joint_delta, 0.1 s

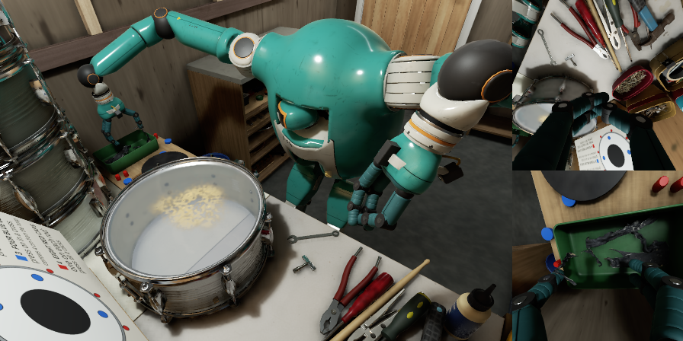R joints 71 108 -71 82 110 -77 -6, 377 -618 841, -15 0 -99, 99 -5 -15, 93, tips 0 -57 146, 12 52 146, -12 54 147. L joints 132 114 -89 131 -69 72 88, 411 290 1028, 31 -26 -91, 74 67 6, 0, tips 0 -1 139, 12 7 141, -12 1 145. Torso joints 404. Base. Camera 718 377 1378, -55 -54 -64, -65 75 -7

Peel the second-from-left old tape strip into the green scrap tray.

R496507498503512512502490t500507500i500495500m500495500 Lt500508503i500487507m500493503 B500500500
